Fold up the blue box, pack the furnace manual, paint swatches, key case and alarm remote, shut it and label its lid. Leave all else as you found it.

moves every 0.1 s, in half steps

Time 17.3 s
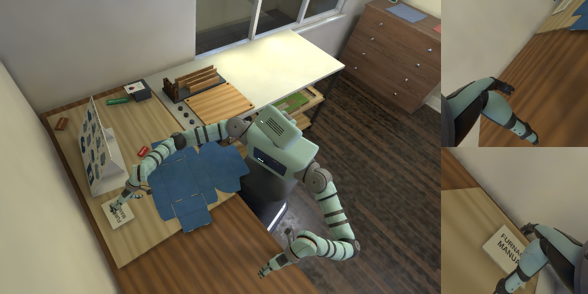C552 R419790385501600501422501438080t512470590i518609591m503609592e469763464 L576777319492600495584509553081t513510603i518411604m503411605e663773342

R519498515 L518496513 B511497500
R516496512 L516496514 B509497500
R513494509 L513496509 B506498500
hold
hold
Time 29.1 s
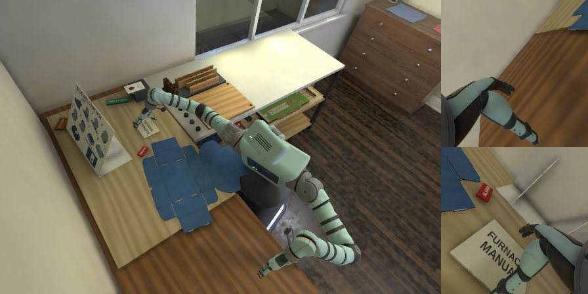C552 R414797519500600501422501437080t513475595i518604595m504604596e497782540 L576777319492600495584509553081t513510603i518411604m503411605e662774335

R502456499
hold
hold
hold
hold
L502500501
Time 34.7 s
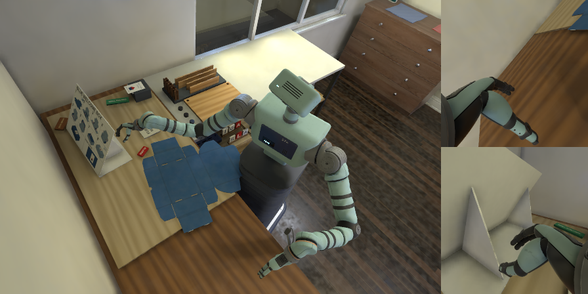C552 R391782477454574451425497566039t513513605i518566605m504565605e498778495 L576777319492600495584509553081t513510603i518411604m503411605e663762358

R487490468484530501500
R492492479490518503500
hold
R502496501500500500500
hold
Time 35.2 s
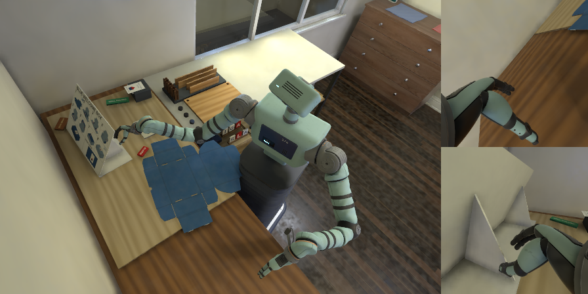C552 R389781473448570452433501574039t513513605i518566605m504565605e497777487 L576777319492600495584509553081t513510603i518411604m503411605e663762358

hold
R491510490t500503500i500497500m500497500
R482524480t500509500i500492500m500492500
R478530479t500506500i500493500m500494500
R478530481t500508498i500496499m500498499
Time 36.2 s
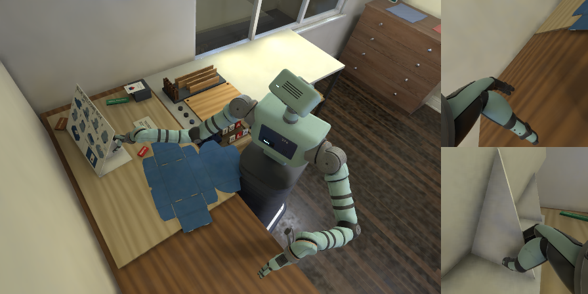C552 R381792465448571452433500574017t513525605i518554605m504555605e492773484 L576777319492600495584509553081t513510603i518411604m503411605e663762358

Rt500502500i500499500
Rt500503500i500496500m499496500
Rt500502501m499496501
Ri500496500m500495500
Rt500504500i500496500m500495500
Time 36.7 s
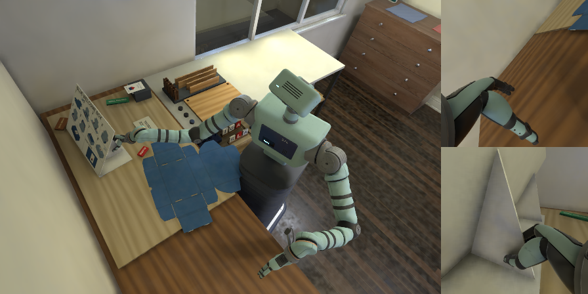C552 R381792465448571452433500574007t513530605i518549605m503550605e492773484 L576777319492600495584509553081t513510603i518411604m503411605e663762358

Rt500505500i500496500m500494500
Rt499505500i500496500m500495500
Rt499505500i500495500
R502496499t500504498i500497499m500497498
R504496491500502500500t502513494i499492496m501495497
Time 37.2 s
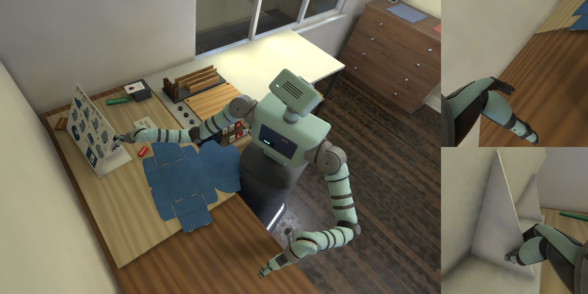C552 R381792465448571452433500574000t513534605i518546606m503546606e492773484 L576777319492600495584509553081t513510603i518411604m503411605e663762358

R506496477500504500500t503521489i499487493m501492495
R510496464500508500500t503523489i499486493m501491496
R516496454500510500500
R518494447500510500500t503521490
R519494443500512500500
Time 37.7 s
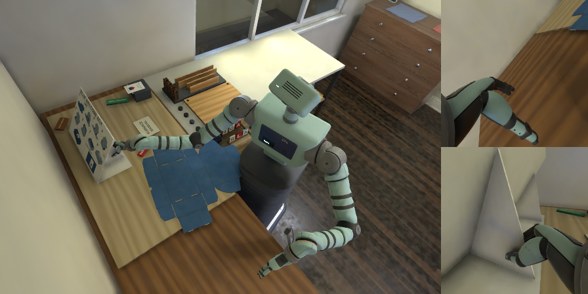C552 R384792454444571457439501579000t513535604i518545605m504545606e494773475 L576777319492600495584509553081t513510603i518411604m503411605e663762358

R520496438500512500500m500491495 L502498501
R518494439501512502500
R518494441500512500500
R518496445498512501500
R516496454498510501500
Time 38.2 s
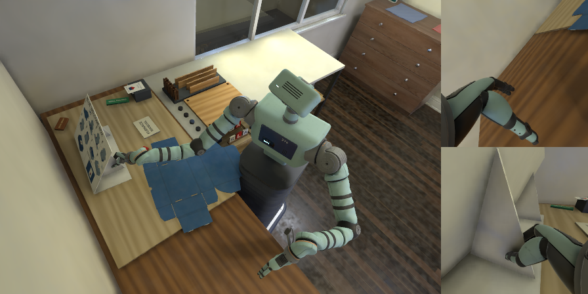C552 R388792438439570464449500586000t513535604i517545605m505545605e496770462 L576777319492600495584509553081t513510603i518411604m503411605e663762358

R514494461500508500500
R513494471
R508494483500502500500
R504496493500502500500
hold
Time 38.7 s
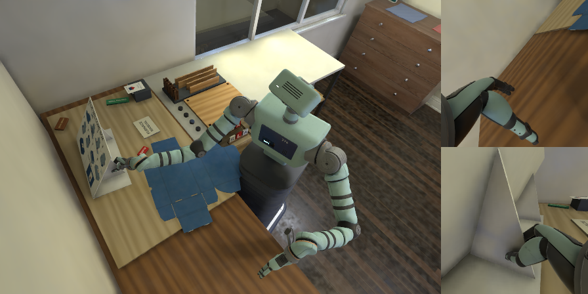C552 R390792432438571466452500588000t513535604i517545605m505545605e497767457 L576777319492600495584509553081t513510603i518411604m503411605e663762358

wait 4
R503494503
hold
hold
hold
Rt502511496i500493497m500495498
Rt500501500i500499500m500499500
Rt500499500i500501500m500501500
Rt500499500i499502500m500502500
Rt500499499i500502499m500502499
Rt500498500i500503500m500503500
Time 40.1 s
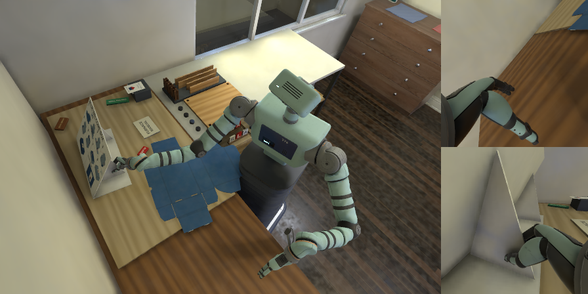C552 R390792432438571466452500588002t513532604i517547605m505547605e497767457 L576777319492600495584509553081t513510603i518411604m503411605e663762358

Rt500491500i500509501m500509500
Rt500489500i500509501m499510500
Ri500507500
hold
Ri500502500
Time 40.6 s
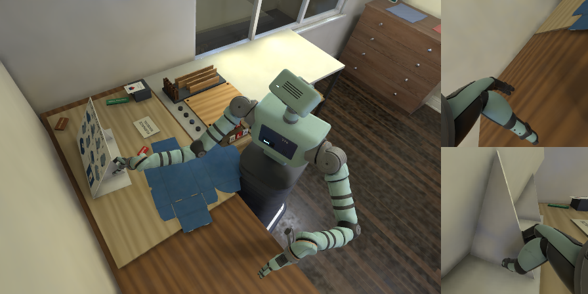C552 R390792432438571466452500588023t513522604i518556605m504557605e497767457 L576777319492600495584509553081t513510603i518411604m503411605e663762358

hold
hold
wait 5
R515480508t500495500i500505500m500505500e507510504
R538454523e528530504
R555444532502500493500t500495500i500505500m500505500
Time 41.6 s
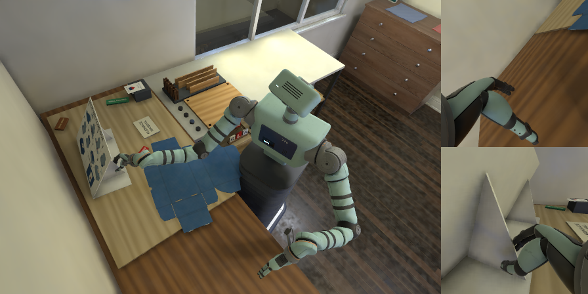C552 R395786435439571466452501588032t513517604i518562605m504562605e500771457 L576777319492600495584509553081t513510603i518411604m503411605e663762358

R563446538508500485500t500492500i500508500m500508500
R561456539512500478500t500491500i500508500m500508500
R554468537515500473500
R539480526512500478500i500503500
R518490513507502488500
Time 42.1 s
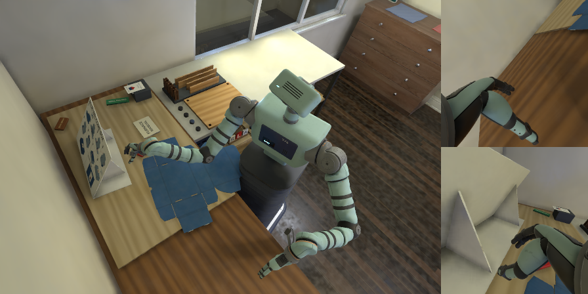C552 R409778444453584473452501588049t513508604i518570605m504570605e507773452 L576777319492600495584509553081t513510603i518411604m503411605e663762358

R505494505
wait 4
R501498502
hold
R501498502
hold
hold
R531486506510472506500t500495500i500505500m500505500
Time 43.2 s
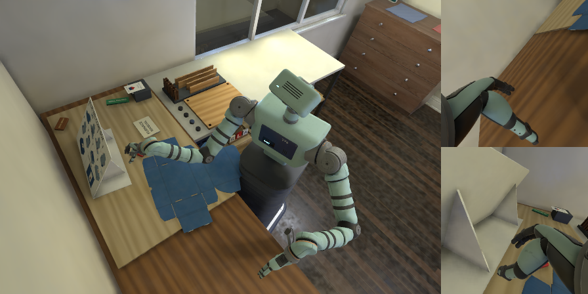C552 R409778444454585474452501588050t513508604i518570605m504570605e507772451 L576777319492600495584509553081t513510603i518411604m503411605e663762358

R563476509519444509500t500490500i500511500m500511500e547558547
R574472510521436509500t500485500i500515500m500515500e545560562
R572474511521436509500t500483497i500517497m500517498e530552583
R567478508522436510500t500483494i500516494m500518495e512542609
R563482503521436509500t500483492i500516491m500517493e501530620
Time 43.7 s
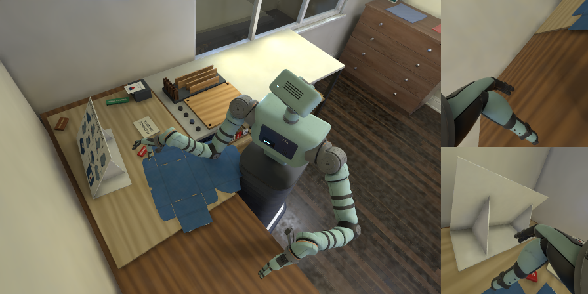C552 R427771446462587468414480547080t513488602i518590604m504591604e516787472 L576777319492600495584509553081t513510603i518411604m503411605e663762358

R560488500521434507500t498483490i500517489m500517490e499518606
R557492496521434507500t500486489i500517488m500513490e502508587
R554494491521434509500i500512490m500509492
R549496490521434509500i500509492
R547498489521436507500i501506493
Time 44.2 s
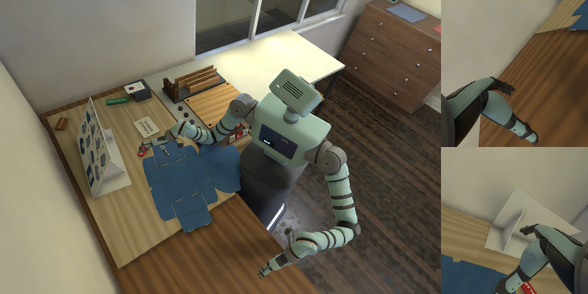C552 R443770444475591468407468484080t513469589i517608594m504610591e516789496 L576777319492600495584509553081t513510603i518411604m503411605e663762358

R545500489519436507500i501504495
R544502487519434509500
R546502487521434509500i500499500
R546502485521434507500
R542500486519440507500e469472532
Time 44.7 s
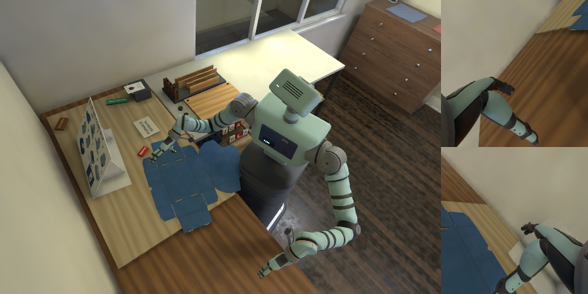C552 R456771440485595475437471428080t513469589i518611590m504611591e511783512 L576777319492600495584509553081t513510603i518411604m503411605e663762358

R525500493512462505500i500499500e481484514
R510498499
hold
hold
R501498502
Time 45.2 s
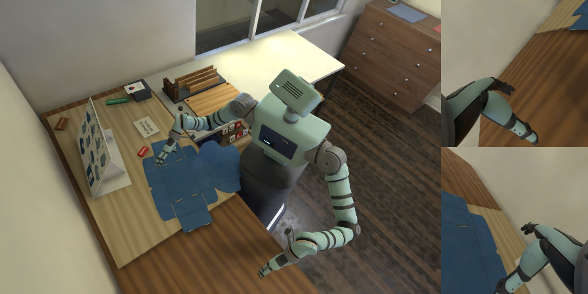C552 R459771439486596477451474417080t513469589i518610590m504611591e509781514 L576777319492600495584509553081t513510603i518411604m503411605e663763358

Re483472536
Re466442572
Re462424577
Re464416571
Re465408560
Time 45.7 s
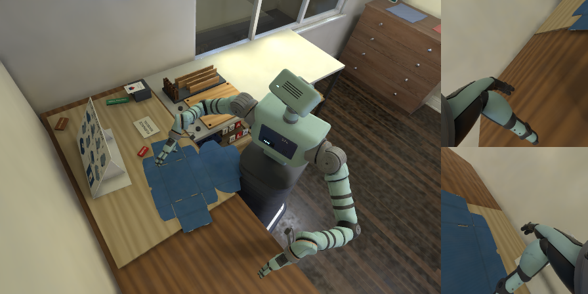C552 R459771439486597478451474417080t513469589i518610590m504611591e501766530 L576777319492600495584509553081t513510603i518411604m503411605e663763358

Re467404551
Re468398540
Re471398529
Re480420516
hold
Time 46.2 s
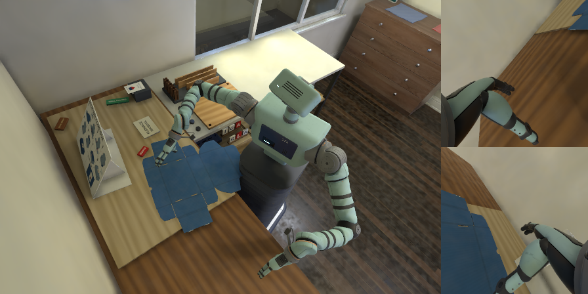C552 R459771439486596477451474417080t513469589i518610590m504611591e493740540 L576777319492600495584509553081t513510603i518411604m503411605e663762358

hold
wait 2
Lt502499500i500499500
Lt523485502i501495498m500495499
Lt545460494i502481490m500484497
Lt547436477i504473482m500474491
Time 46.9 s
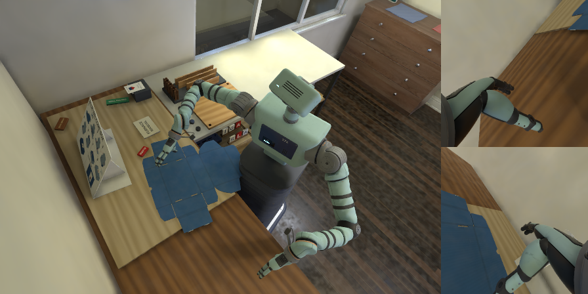C552 R459771439487596477451473417080t513469589i518610590m504611591e493739541 L576777319492600495584509553081t526504605i518408603m503408605e663762358

Lt522424462i504477482m500469483
Lt492437464m500477484
Li501495495m500488490
Lt489487493i499500500
Lt494500502i495515513m500512509
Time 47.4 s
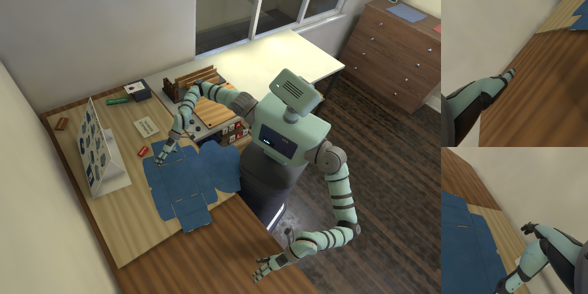C552 R459771439487596477451473417080t513469589i518610590m504611591e493739540 L576777319492600495584509553026t551416564i522382584m503373587e663762358

Lt495514509i492542523m500549518
Lt487526510i493564520m501581498
Lt478535504i496558509m502574470
Lt474535495i500540498m501542458
Li501518497
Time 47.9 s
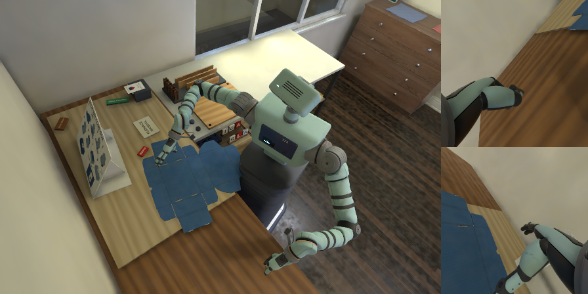C552 R459771439487596477451473417080t513469589i518610590m504611591e493739540 L576777319492600495584509553000t529449573i513452607m505461573e663762358

Li501507498
Lt496504499
Rt502501501 Lt498502499i500502499
Rt521513508i501503498m500502500 Li500502500
Rt546541507i502506496m500505501 Lt499501499i500501500
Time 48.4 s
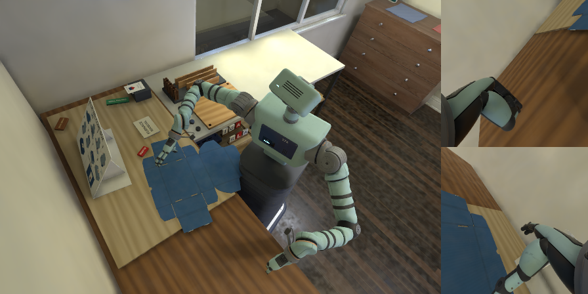C552 R459771439487596477451473417080t518471591i518610589m504611591e493739540 L576777319492600495584509553000t518462568i514460604m505463562e663762358

Rt554570493i504509493m500514497
Rt532588474i503506495m500516494
Rt493583465i502504496m500510496
Rt476554476i501502498
Rt480525488i500500501
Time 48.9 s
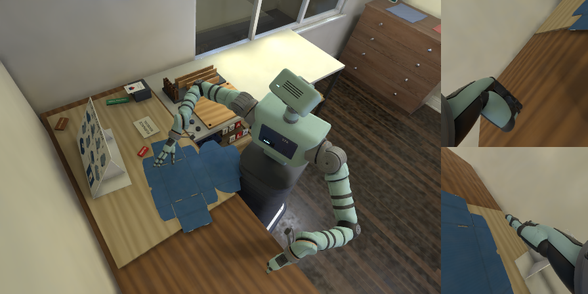C552 R459771439487596477451473417040t565571569i522619582m504628586e493739540 L576777319492600495584509553000t518463568i514460605m505464562e663762358

Rt491503500i496486513m500487511
Rt494487509i492459525m499447519
Rt487473511i493434522m501417496
Rt477464505i497435509m502426466
Rt474465496i500459500m500460460
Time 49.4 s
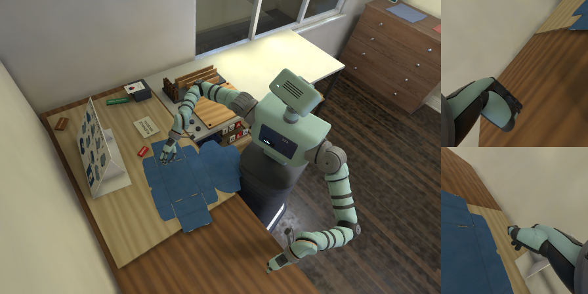C552 R459771439487596477451473417000t538562574i514558608m505548589e493739540 L576777319492600495584509553000t518463568i514460605m505464562e663762358

Rt481477496i500484497m500489478
Rt489489497m501498494
Rt495496497i500497499m501500496
R508500491502498499500t498499498i500497499 L484500494497500503500
R524508466503496497500t499499499m500500497 L442504477491496511500
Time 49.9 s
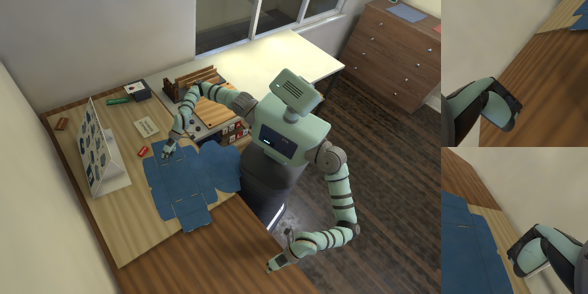C552 R459772439487596477451474417000t519538569i514542605m505537564e492739540 L576777319492600495584509553000t518463568i514460605m505464562e662763358

R537516446505494496500t499499499 L406508462488494518500
R539518439507492496500 L392512458485494521500
R541516439507492496500t499500499 L393512460483494521500
R543516440507492496500 L395510461483494521500
R543516440505492496500t500500499 L395510461484494523500
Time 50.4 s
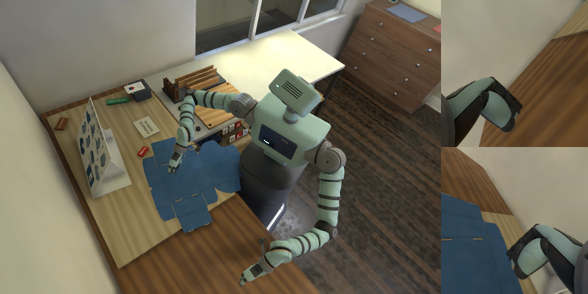C552 R468777424491598483455481413000t518537568i515540604m505537562e484745524 L549781307477596483578529555000t518463568i514460605m505464562e638768358

R543516440505492496500 L393510462482494524500
R541516440507490496500 L393510460481494522500
R541516440507490496500 L392512458483494521500
R535512448505494496500 L410510467485494519500
R520504474 L454502486
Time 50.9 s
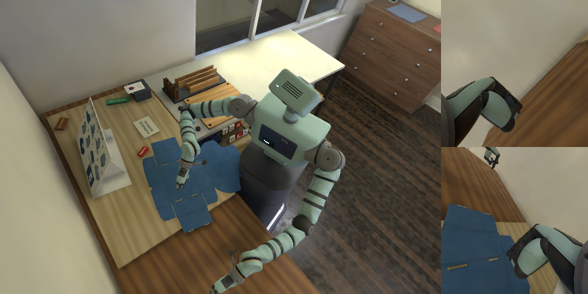C552 R480783406496599490462489408000t518537567i515539604m505537562e480754505 L516785294459585468567552554000t518463568i514460605m505464562e612763360

R509498495
R505494503498498501500 L505492503499500502500
hold
hold
L500498500
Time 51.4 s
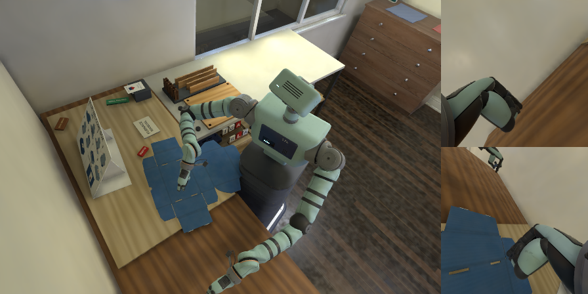C552 R481783405496599489463488408000t518537567i515539604m505537562e480754504 L515784294458584466565554553000t518463568i514460605m505464562e611762361

hold
hold
R502498501
hold
hold
R502496499
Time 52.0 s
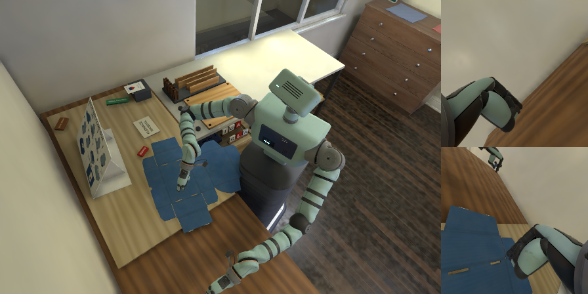C552 R481783405496599489463489408000t518537567i515539604m505537562e480754504 L515784294458584466565554553000t518463568i514460605m505464562e611762361

B496496496
B488488487
B478479478
B469471470
B462464463
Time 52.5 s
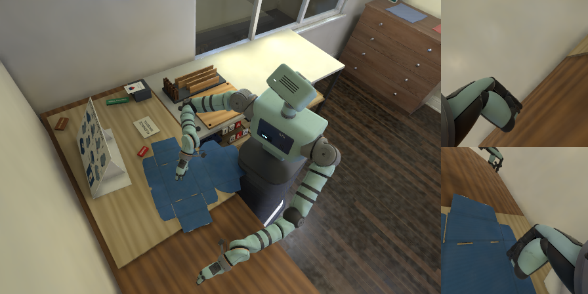C552 R476783424495599490457489410000t518537567i515539604m505537562e482754525 L503785311456584469569554549000t518463568i514460605m505464562e603763373

B458461458
B457460457
B458461459
B462465462
B469471469
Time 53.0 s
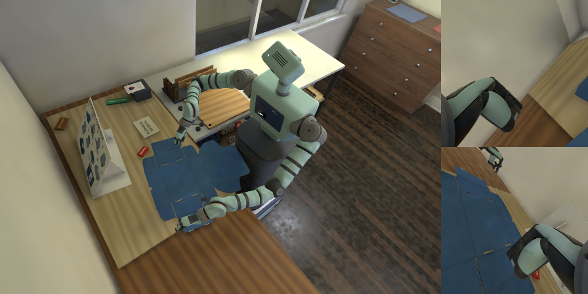C552 R470783473494599490445488417000t518537567i515539604m505537562e491754573 L481784357452584475575554538000t518463568i514460605m505464562e587762405

B477478477
B487488487
hold
hold
hold
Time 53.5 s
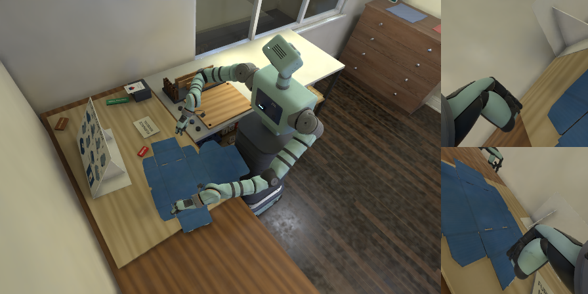C552 R470783491493599491440489421000t518537567i515539604m505537562e495755586 L474785374451584478577554534000t518463568i514460605m505464562e583762414

hold
hold
hold
hold
hold
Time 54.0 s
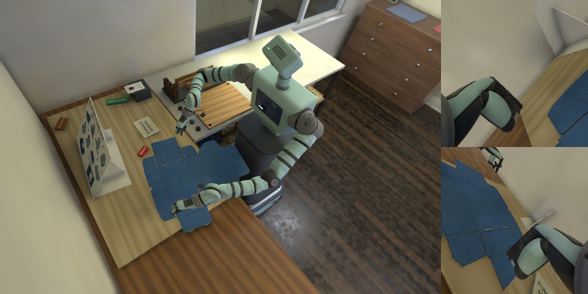C552 R470783491493599490440488421000t518537567i515539604m505537562e495754587 L474784375451584478577554534000t518463568i514460605m505464562e584762414

R501534498502500499500 L506534498
R504564501504500499500 L511560501501500498500
R505546503 L507542502
R502512501
L504498501
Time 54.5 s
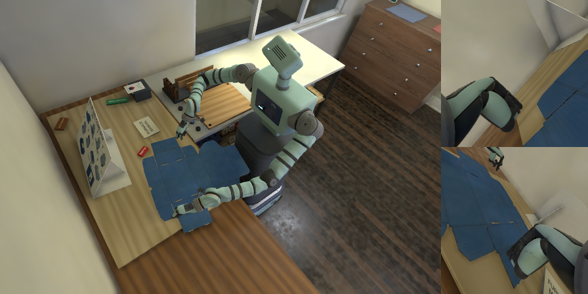C552 R470793491494600492440490421000t518537567i515539604m505537562e498759586 L474793375452585479578553534000t518463568i514460605m505464562e583763416

hold
hold
hold
hold
R504496501 L504494501
hold
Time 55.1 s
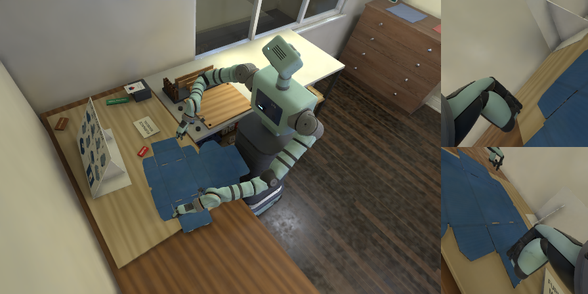C552 R470793491494600492440490421000t518537567i515539604m505537562e498759586 L475793374452585479578553534000t518463568i514460605m505464562e584764416

hold
hold
R507530496502498499500 L504530501500498500500
R510560493 L506560498
R507542494 L506542498
R504510499 L504510499
